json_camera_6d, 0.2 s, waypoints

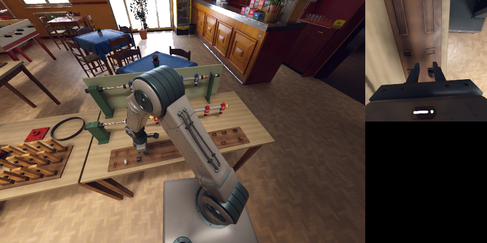R -224 177 748, 1 65 76, 22 74 -64, 34. Base. Camera 765, 0 -65 -76
{"arm": {"position": [-0.224, 0.177, 0.748], "rotation": [0.976, -0.168, 0.135, 0.216, 0.741, -0.636], "gripper": 0.034}, "base": [0.000, 0.000, 0.000]}

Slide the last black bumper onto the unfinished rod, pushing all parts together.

{"arm": {"position": [-0.260, 0.203, 0.743], "rotation": [0.976, -0.166, 0.138, 0.216, 0.742, -0.635], "gripper": 0.034}, "base": [0.000, 0.000, 0.000]}
